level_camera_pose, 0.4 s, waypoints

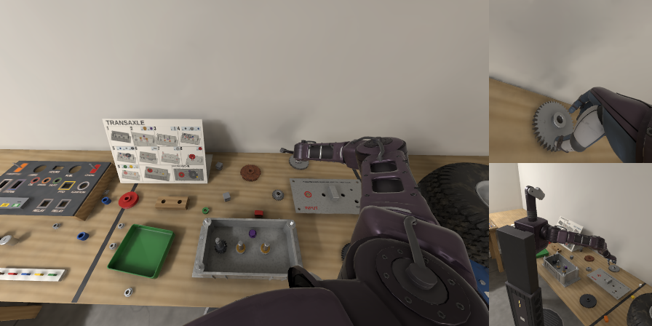R 272 607 539, 8 99 13, 51 -15 85, 30, tips 13 10 105, 13 68 105, 5 37 62, -8 34 56, -18 33 50. Base. Head -20 50. Camera 670, 0 77 64, 100 0 0
R568652385508599513551485585030t500500500i500500500m500500500r500500500l500500500 B500500500 E500500

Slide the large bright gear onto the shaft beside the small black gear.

R568664385507599511551487585030
